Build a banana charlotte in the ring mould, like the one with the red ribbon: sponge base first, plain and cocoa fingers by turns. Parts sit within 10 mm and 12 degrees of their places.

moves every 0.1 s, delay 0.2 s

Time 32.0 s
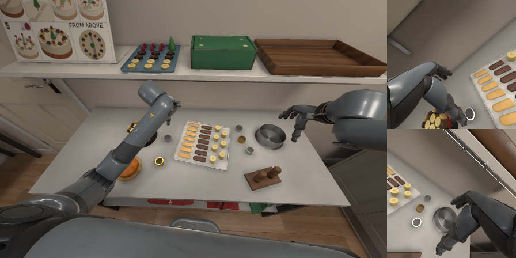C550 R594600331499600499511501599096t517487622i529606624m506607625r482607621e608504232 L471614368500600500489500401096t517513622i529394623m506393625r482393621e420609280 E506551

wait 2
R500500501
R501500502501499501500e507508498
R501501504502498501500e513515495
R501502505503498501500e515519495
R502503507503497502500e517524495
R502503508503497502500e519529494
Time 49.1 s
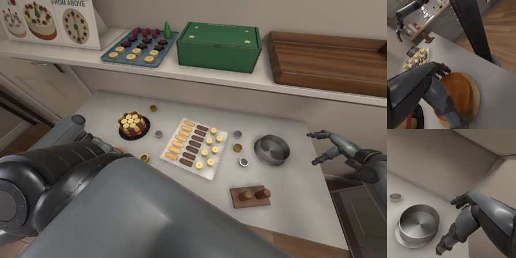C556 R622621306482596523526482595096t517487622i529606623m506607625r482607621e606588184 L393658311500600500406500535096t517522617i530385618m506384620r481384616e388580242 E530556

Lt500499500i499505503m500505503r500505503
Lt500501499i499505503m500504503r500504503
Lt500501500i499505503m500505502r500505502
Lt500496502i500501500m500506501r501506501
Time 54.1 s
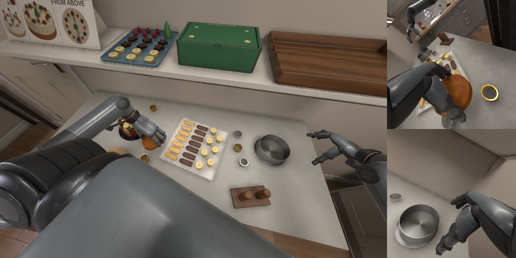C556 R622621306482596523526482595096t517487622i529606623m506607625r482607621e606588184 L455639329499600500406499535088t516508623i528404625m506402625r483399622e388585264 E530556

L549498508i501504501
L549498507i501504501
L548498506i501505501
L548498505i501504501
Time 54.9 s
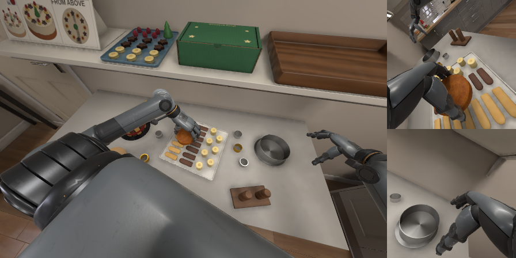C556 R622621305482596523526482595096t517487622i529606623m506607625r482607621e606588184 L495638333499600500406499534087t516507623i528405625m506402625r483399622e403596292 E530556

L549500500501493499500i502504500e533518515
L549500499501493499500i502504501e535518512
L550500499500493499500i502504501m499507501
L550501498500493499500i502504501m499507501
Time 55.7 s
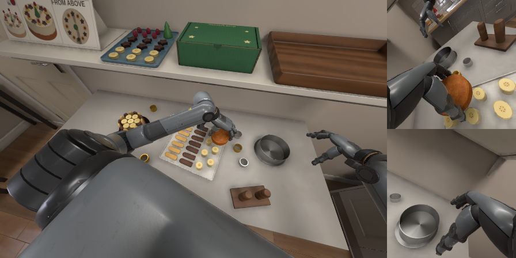C556 R621621305482596523526482595096t517487622i529606623m506607625r482607621e606588184 L541639332500600500401500513086t516507624i528405625m506403625r483399622e434608305 E530556

L550502494500493499500i502504500m499506500
L551503493500493500500i502504500m499506500
L550503492500493500500i502503500m499506500
L551503491500493499500i502503501m499506500
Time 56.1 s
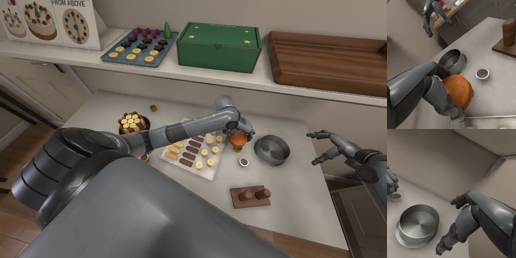C556 R621621306482596523526482595096t517487622i529606623m506607625r482607621e606588184 L563640329499600500400499503086t516507624i528405625m506403625r483399622e453610307 E530556

L551503490501493499500i502503501m499506500
L551504488501493499500i502504501m499506500e541489502
L551504488500493499500i502504500m499506500e539480512
L549505489500493500500i502504500m499506500e538473515
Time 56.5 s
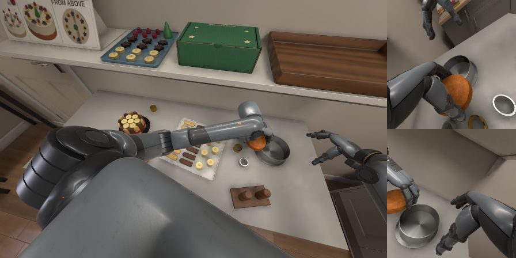C556 R621621306482596523526482595096t517487622i529606623m506607625r482607621e606588184 L583641325500600500400500494086t516507624i528405625m506403625r483399622e473607307 E530556

L544504489500494500500i502503500m499506500e537472510
L531503492500495499500i502503501m499506500e526482502
L517501495i502503501m499506500
L506500498i502504501m499506500
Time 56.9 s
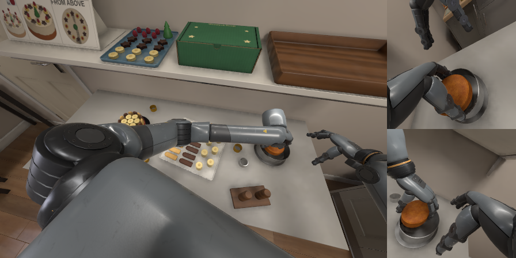C556 R621621306482596523526482595096t517487622i529606623m506607625r482607621e606588184 L602643320499600501401499484086t516507624i528405625m506403625r483399622e488596311 E530556

Li502504500m499506500
Li502504500m499506500
Li502503501m499506500
Li502503501m499506500
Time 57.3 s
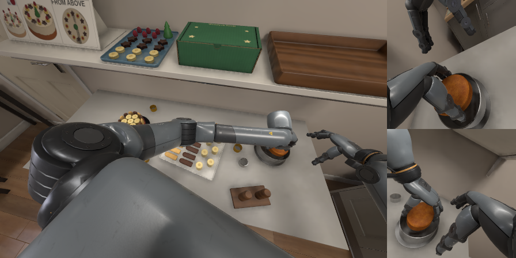C556 R622621305482596523526482595096t517487622i529606623m506607625r482607621e606588184 L603643320500600500401500484086t516507624i528405625m506403625r483399622e490595310 E530556

Li502504501m499506500
L500500500i502504500m499506500
L501503501i502504500m499506500
L503505501i502503500m499506500
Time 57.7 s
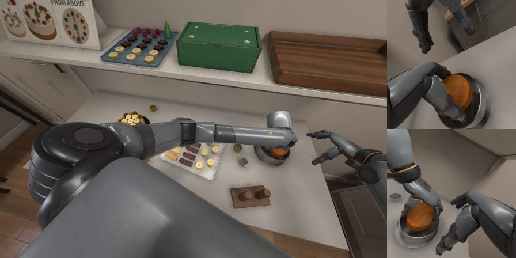C556 R621621306482596523526482595096t517487622i529606623m506607625r482607621e606588184 L603643320500600500401500484086t516507624i528405625m506403625r483399622e489595310 E530556

L503505501i502503501m499506500
L501504501i502503501m499506500
L500508500i502504501m499506500
L500512500i502504500m499506500
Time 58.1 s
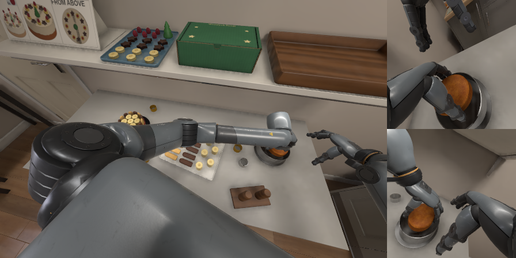C556 R621621306482596523526482595096t517487622i529606623m506607625r482607621e606588184 L604646321500600500401500484086t516507624i528405625m506403625r483399622e490595309 E530556

L500514500i502504500m499506500
L500515500i502503500m499506500
L500515499i502503501m499506500
L499514500i502503501m499506500
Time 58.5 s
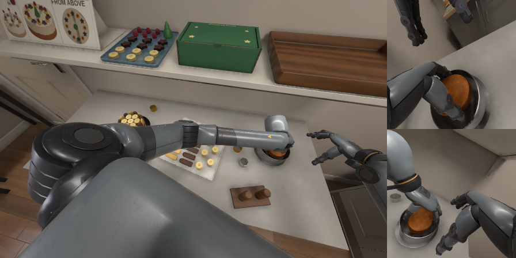C556 R621621306482596523526482595096t517487622i529606623m506607625r482607621e606588184 L604651320500600500401500484086t516507624i528405625m506403625r483399622e491596307 E530556

L499514500i502504501m499506500
L500513499i502504500m499506500
L500509500i502504500m499506500
L500505500i502503500m499506500
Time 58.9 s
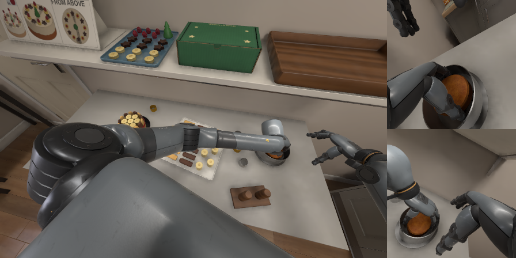C556 R621621306482596523526482595096t517487622i529606623m506607625r482607621e606588184 L604658320500600500401500484086t516507624i528405625m506403625r483399622e492597305 E530556

Li502503501m499506500
Li502503501m499506500
Li502504501m499506500
Li502504500m499506500
Li502504500m499506500
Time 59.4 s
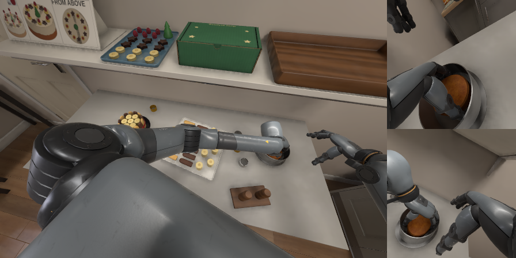C556 R622621306482596523526482595096t517487622i529606623m506607625r482607621e606588184 L604659320500600500401500484086t516506624i528406625m506403625r483399622e493597305 E530556

Li502503500m499506500
Lt500494501i502502500m499505500
Lt500498500i501501500m500502500
Lt500501500i500499500m500499500
Lt500501500m500498500r500498500
Lt500501500i500498500m500498500r500497500
Lt500501500i500498500m500498500r500497500
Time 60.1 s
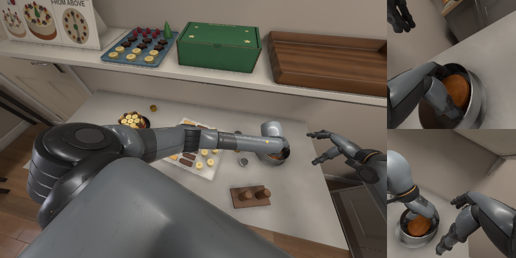C556 R621621306482596523526482595096t517487622i529606623m506607625r482607621e606588184 L604659320500600500401500484090t516509623i528404625m506401625r483399622e492598305 E530556

Lt501504499i501493500m500494500r499493498
Lt501506498i501491499m500492500r499492497
Lm500494500r499491497
Lt500502499i500497499r499490496
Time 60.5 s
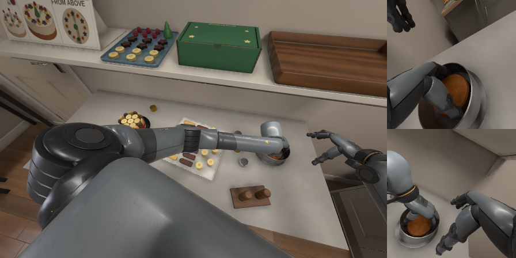C556 R622621306482596523526482595096t517487622i529606623m506607625r482607621e606588184 L604659320500600500401500484096t516512622i529397624m506396625r482396622e492598305 E530556

L501499501i500499500m500498499r499489495
L501498501t501503499m500498499r499488495
L501495501i500501500r499488494
L501485501r499488494
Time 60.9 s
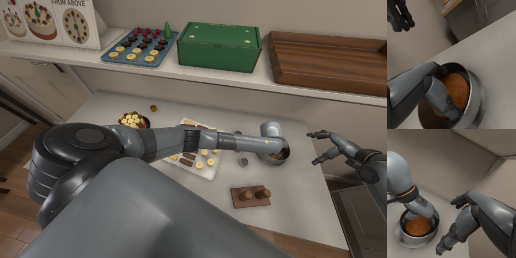C556 R622621306482596523526482595096t517487622i529606623m506607625r482607621e606588184 L604659320500600500401500484096t516511622i529393623m506392625r482393620e492598305 E530556

L501473501t501506498i500502501r499488494
L501465501t501508498m500501500r499488495
L500465500t502509497i500503501m500502500r499488495
L500472500t502509497i500504501
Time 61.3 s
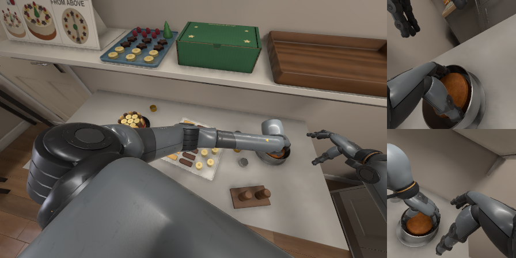C556 R621621305482596523526482595096t517487622i529606623m506607625r482607621e606588184 L604652320500600500401500484096t516509623i529391622m506391624r482390618e491597307 E530556

L499482499t500502499i500501500m500502500r500504502
L500491500t499496502i500499500r501510505
Lr501510505
Lr501508504
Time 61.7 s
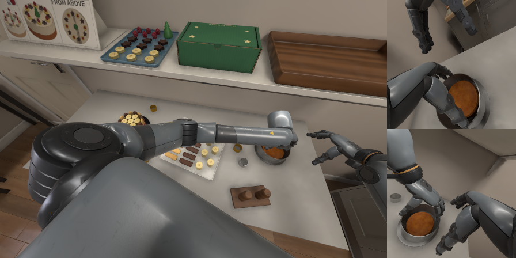C556 R622621306482596523526482595096t517487622i529606623m506607625r482607621e606588184 L604642320500600500401500484096t518517620i529395624m506393624r481383616e491595310 E530556

hold
hold
hold
Rr501492501
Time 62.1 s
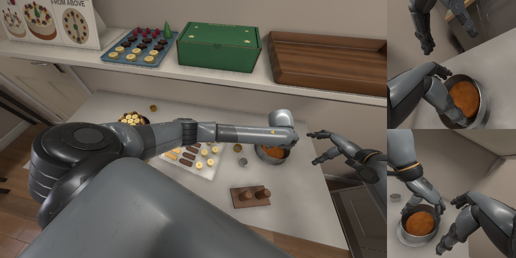C556 R621621306482596523526482595096t517487622i529606623m506607625r482607621e606588184 L604641320500600500401500484096t517513622i529394624m506393624r482392621e491595310 E530556

Rr503463497
Rr505438472
Rr504448451
Rr501474456
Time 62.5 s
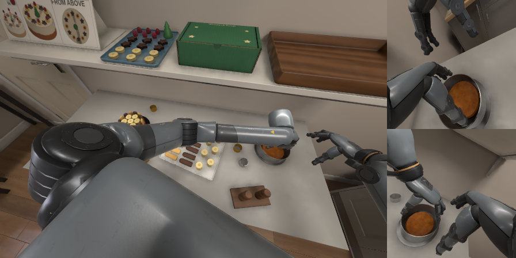C556 R621621306482596523526482595096t517487622i529606623m506607625r486566615e606588184 L604642320500600500401500484096t517513622i529394624m506393624r482393621e491595310 E530556

hold
Rr500498493
Rr500500495
Rr500501495
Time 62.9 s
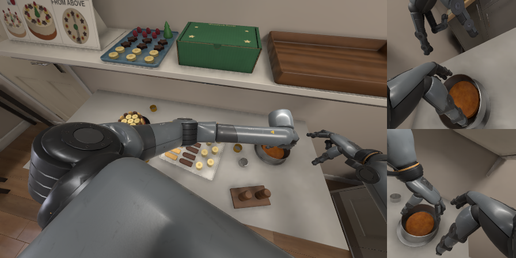C556 R621621306482596523526482595096t517487622i529606623m506607625r487539571e606588184 L604641320500600500401500484096t517513622i529394624m506393624r482393621e491595310 E530556

Rr500501497 Lm500516500r501508501
Lm500547486r503538497
Lm500554467r505562472
Lm500540455r504553451
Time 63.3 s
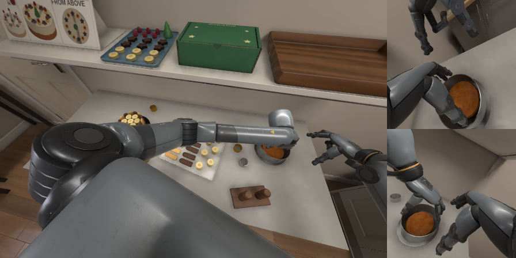C556 R621621306482596523526482595096t517487622i529606623m506607625r487540567e606588184 L604641320500600500401500484085t517513622i529394624m506428617r484420621e491595310 E530556

Lm500517466r501526455
hold
Lr500501493
Lr500500495
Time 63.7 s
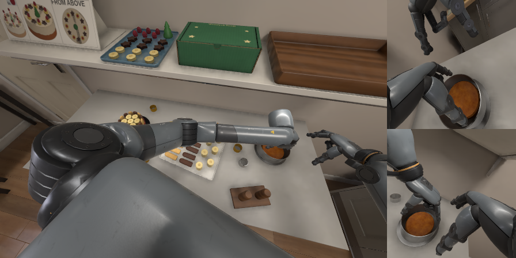C556 R621621306482596523526482595096t517487622i529606623m506607625r487540567e606588184 L604641320500600500401500484072t517513622i529394624m506456576r487460571e491595310 E530556

hold
hold
hold
hold
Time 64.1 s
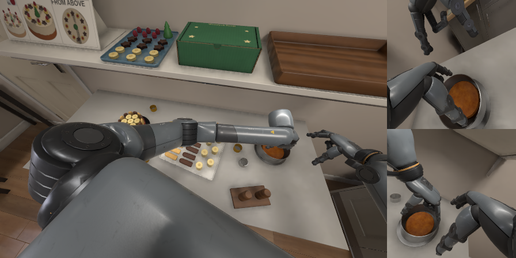C556 R621621306482596523526482595096t517487622i529606623m506607625r487540567e606588184 L604642320500600500401500484072t517513622i529394624m506456576r487460567e491595310 E530556

Rt500504501i500496501m500496500 L496499501500502500500t500489502i500504502
Rt500510502i499491501m500490500 L491499503500505500500t500484501i499510501e491498509
Rt500510501i499489501m500488500 L480498507500511500500t500483497i499511501
Rt500512501i499488500m500488500 L471496510500518500500t500487491i499512497
Rt500512500i499489500m500488500 L464497512499522500500t500488485i499512492
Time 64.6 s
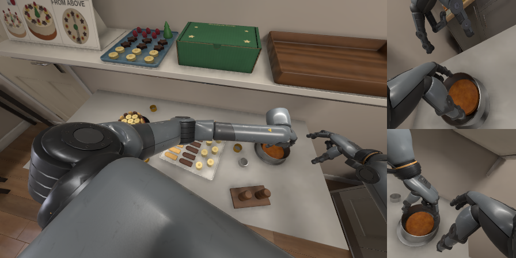C556 R621621306482596523526482595082t517497624i528595625m506596625r487540567e606588184 L598641323500600501400500496048t517495621i528406625m506456576r487460567e486595313 E530556

Rt500511500i499489500m500488500 L462497512499523500500t500489488i499513486
Rt500512500i499489500m500488500 L461498512500523501500t500490493i499511487
Rt500512500i499489500m500488500 L461498512500524501500t500497498i499510493
Rt500510500i499488500m500488500 L461500512500524501500t500495499i500503497
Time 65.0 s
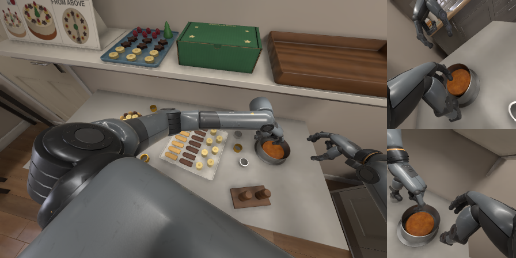C556 R622621306482596523526482595052t517512624i527580625m506581625r487540567e606588184 L582640328500600501405500530025t517482608i527423610m506456575r487460567e473593322 E530556

Rt500509500i499493500m500493500 L461501513499524501500i500504500
Rt500508500i499494500m500495500 L461502513499524501500t500499500i500502500m500500499
Rt500503500m500496500 L461503513500524501500t500498500i500504499m500500497r500499498
Ri500499500m500499500 L461504512500524501500t500501500i500501499m500501500r500499500
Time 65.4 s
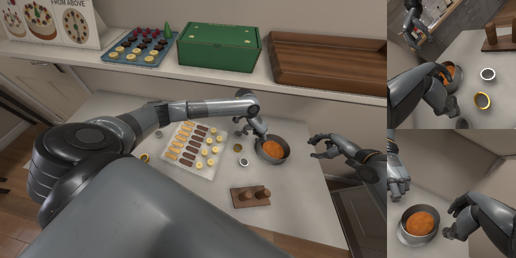C556 R622621306482596523526482595033t517522624i526571625m506571625r487540567e606588184 L567640333500600501419499558020t517479607i526427609m506456575r487460567e464589326 E530556

Rt500504499i500497499m500497499r500500499 L461504513499524501500t500500499i500503499m500501500
Rt500502500i500499500m500499500r500500499 L461505513499524501500t499500500i500500501m500500501r500500501
Rt500503500i500498500m500498500 L461507513500524500500t500499500i500501500
Rt499500500i500501500m500501500r500500501 L461508512500524500500i500499501
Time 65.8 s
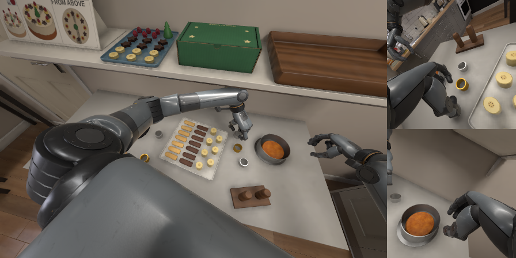C556 R621621306482596523526482595026t517525624i525568625m506568624r487540566e606588184 L549642339500600502448498585019t517478607i526430609m506456575r487459567e458587329 E530556

Rr500500501 L461508512500524501500
Rt500499500i500501500m500501500 L461509512500524501500
L461510513500523501500
L461512513500523501500
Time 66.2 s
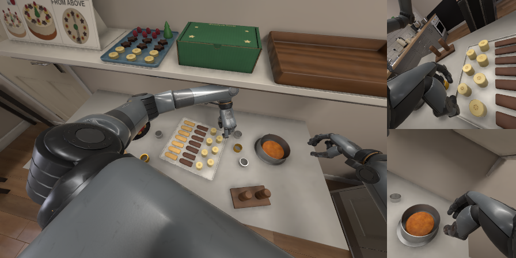C556 R622621306482596523526482595027t516525624i525569624m506569624r487540567e606588184 L534645344501600502477498597018t517478607i526429609m506456575r487459567e453585330 E530556

L461512512501524501500
L463512511501523500500e491494503
L467511511500520500500
L477508508500514501500
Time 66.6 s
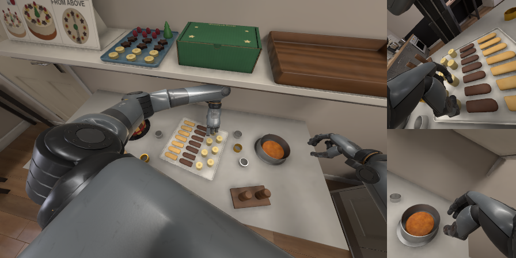C556 R622621306482596523526482595027t517525624i526569625m506569624r487540567e606588184 L515651350502600503515497599018t517478607i526429609m506456575r487459567e449583330 E530556

L488505504500508501500
hold
L499500500
hold
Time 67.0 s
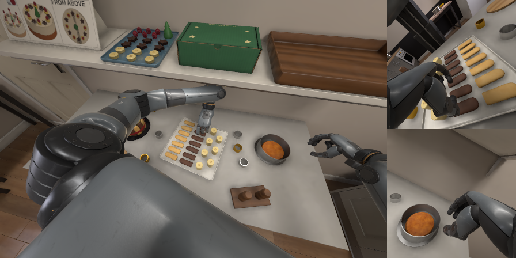C556 R622621306482596523526482595027t517525624i526569625m506569624r487540567e606588184 L511653352501600502526497597018t517478607i526429609m506456575r487459567e448582331 E530556

hold
hold
L500504500501500500500
L500509499501500499500
L501516499502499499500
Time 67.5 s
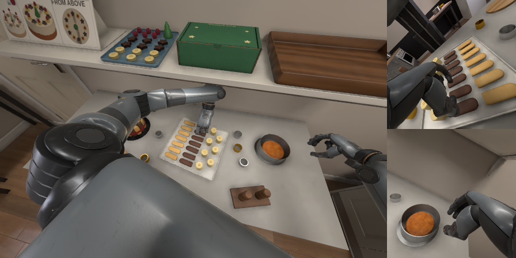C556 R622621306482596523526482595027t517525624i526569625m506569624r487540567e606588184 L511654352501600503526497597018t517478607i526429609m506456575r487459567e448582331 E530556

L501520499503499499500
L501516499502499499500
L501509499
L499504497498500500500
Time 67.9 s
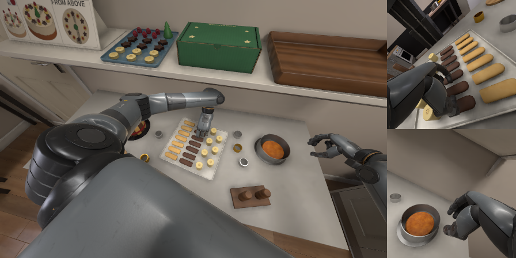C556 R621621306482596523526482595027t517525624i526569625m506569624r487540567e606588184 L511661352503600506524494597018t517478607i526429609m506456575r487459567e448585329 E530556

L497502494496500501500
L496502491497500502500
L495502488498500502500
L493502485498500501500
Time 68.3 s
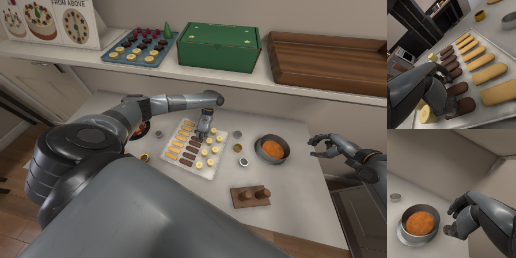C556 R621621306482596523526482595027t517525624i526569625m506569624r487540567e606588184 L510662349501600502524498597018t517478607i526430609m506456575r487459567e448586329 E530556

L492501483
L492501483499500500500i500499500
L493501485
L495501491
